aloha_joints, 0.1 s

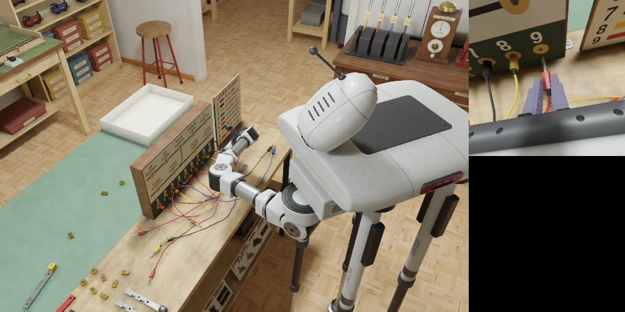R joints 60 83 100 76 140 79 -95, 254 -716 879, 43 -55 -71, -78 -63 1, 14. Torso joints 676. Base. Camera 716 709 2157, -26 -71 -66, -93 37 -3
[1.040, 1.454, 1.738, 1.331, 2.443, 1.375, -1.662, 0.12, 0.676, 0.000, 0.000, 0.000]

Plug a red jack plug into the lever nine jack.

[1.040, 1.454, 1.737, 1.319, 2.442, 1.366, -1.654, 0.00, 0.676, 0.000, 0.000, 0.000]
